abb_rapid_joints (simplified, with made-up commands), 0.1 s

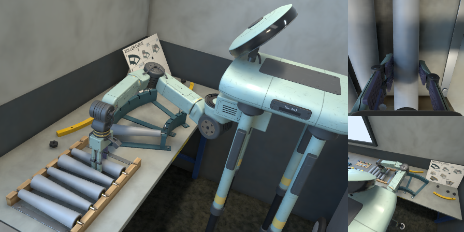R joints 17 104 -89 111 -77 86 -87, 586 293 820, 0 0 -100, 0 -100 0, 43. Torso joints 578. Base. Camera 33 1082 1668, 28 -80 -53, -90 -41 14
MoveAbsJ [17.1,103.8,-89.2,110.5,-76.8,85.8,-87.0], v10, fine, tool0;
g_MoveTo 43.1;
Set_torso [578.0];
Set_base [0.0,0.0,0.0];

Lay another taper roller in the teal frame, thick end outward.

MoveAbsJ [17.2,104.4,-88.3,110.3,-75.9,86.4,-87.2], v40, fine, tool0;
g_MoveTo 32.5;
